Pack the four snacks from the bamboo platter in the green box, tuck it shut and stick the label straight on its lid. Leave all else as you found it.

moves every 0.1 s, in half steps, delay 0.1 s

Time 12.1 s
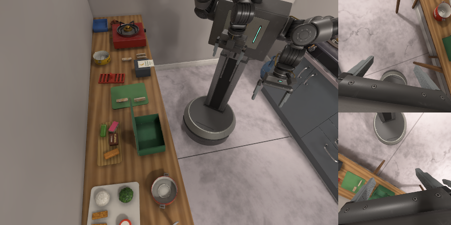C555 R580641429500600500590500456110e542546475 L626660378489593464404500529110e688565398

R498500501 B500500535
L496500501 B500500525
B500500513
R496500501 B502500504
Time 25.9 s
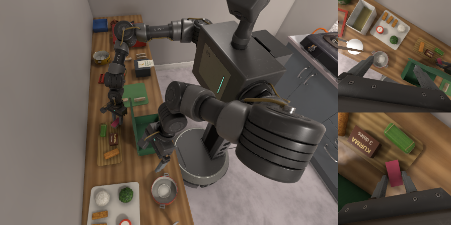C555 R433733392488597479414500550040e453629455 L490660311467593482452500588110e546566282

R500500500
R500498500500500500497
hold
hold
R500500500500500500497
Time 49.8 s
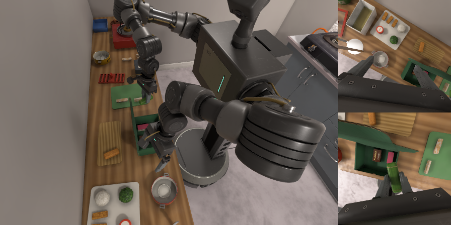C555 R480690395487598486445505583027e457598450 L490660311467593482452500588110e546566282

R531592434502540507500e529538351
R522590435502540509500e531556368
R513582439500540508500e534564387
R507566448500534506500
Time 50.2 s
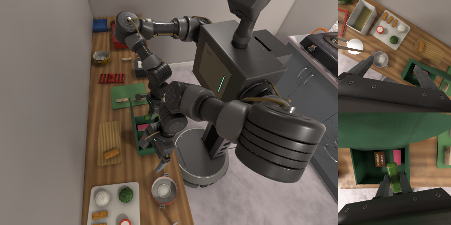C555 R485706384480598492466501594027e461605429 L490660311467593482452500588110e546566282

R504538468501522504500
hold
R500500500
hold
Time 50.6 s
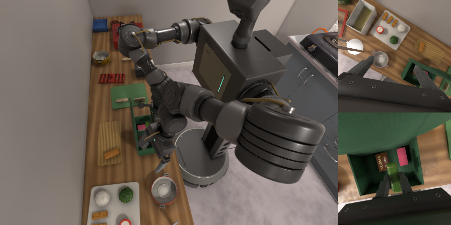C555 R485713378476597495478500598027e466612417 L490660311467593482452500588110e546565282

hold
R500500500
R500504500
R502528500
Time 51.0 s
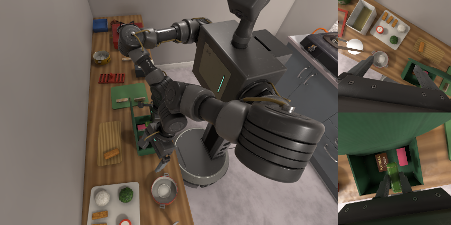C555 R485713378476597495478500598027e465613417 L490660311467593482452500588110e546566282

R502554500
R502570500
R500572500
R500562500
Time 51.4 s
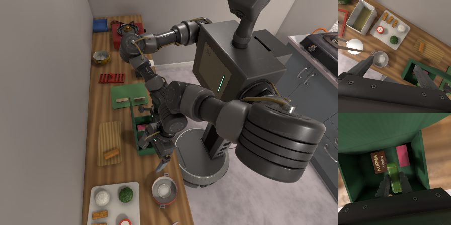C555 R485725378477597495478500598027e465623416 L490660311467593482452500588110e546565282

R500550500
R500536500
R500526500
R502514500
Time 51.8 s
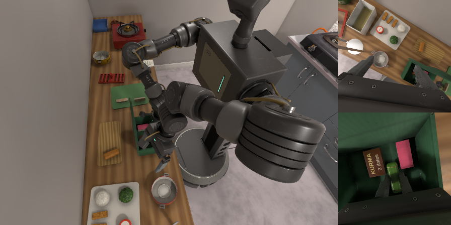C555 R485733378476597495478500598027e466630416 L490660311467593482452500588110e546565282

R502506500500500500510
R500500500500500500509
hold
hold
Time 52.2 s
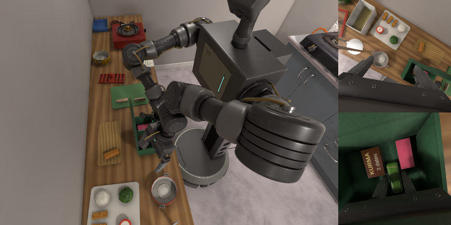C555 R485734378476597495478500598036e466631416 L490660311467593482452500588110e546566282

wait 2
R500476500 L471526507502498500460
R500450500 L440554516502498499460
R500422500e498432501 L420574521503498497460
R497410505500502500500e499418506 L416576524503498497500
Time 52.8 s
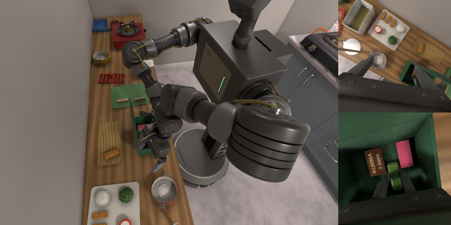C555 R486728378476597495478500598036e465624416 L483666313468593483451499587110e535572285

R491410520501506502500e496416517 L418578529503500497500e418572529
R485420544501510502500e498412526 L422578532503502497500e423584528
R474434570501514502500e490410547 L423576536501504494460
R463444590502518500500e483424570 L422578540501504494460
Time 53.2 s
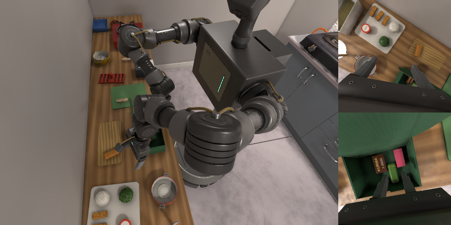C555 R484712382475597496482500598036e465611419 L468680318471594484451499587086e523583290

R455454604502522499500 L423578545501504494470
R453460606501524496500 L424578547501504494500
R451464605501530496500 L428578550501502494500
R448466602500536498500 L430578550501500494500
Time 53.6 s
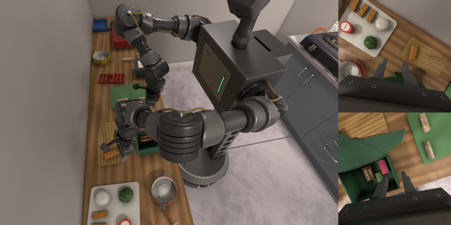C555 R475701404475597500498499600036e459597442 L451697327476596486454501589042e506600305

R442472599501544502500e491472603 L434578551503498497500
R435474593502546507500e498474592 L435578554502496499500
R440478582502542509500e502478573 L440574551502496500500
R450482566501534511500 L450562543502496500500e477582568
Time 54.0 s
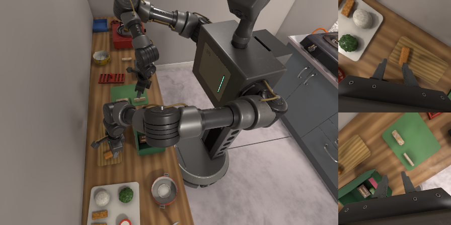C555 R463696423475596508527499596036e458593462 L438713337479597487452501588042e498616321

R469488540502520509500 L471538526
hold
hold
hold
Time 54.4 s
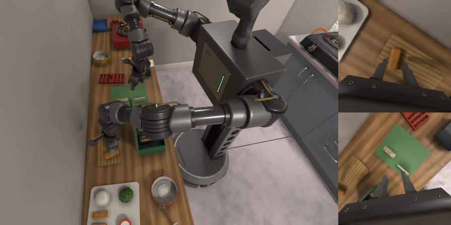C555 R457694430472595512538500592036e458591465 L433719342480597488451500587042e497624327

hold
L495524503500502500500
L495548503500504500500
L498558501500504500500
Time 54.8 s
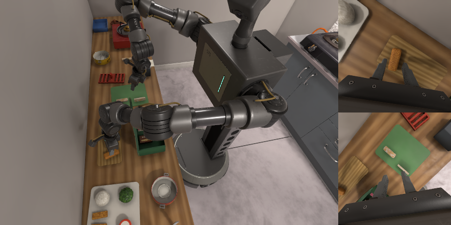C555 R458694430472595512538500592036e458591465 L433722342479597488451500587042e497627328

L498550500e505548505
L500540498
L502532500
hold
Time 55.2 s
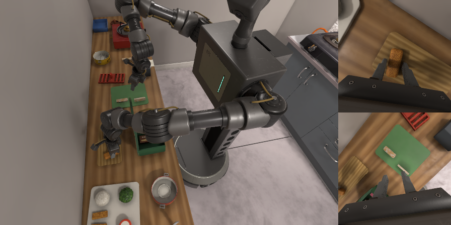C555 R457694430472595512538500592036e458591465 L432731342479597489453500588042e497634329

L500508500
hold
L500500498500500500497
L502498500500500500496
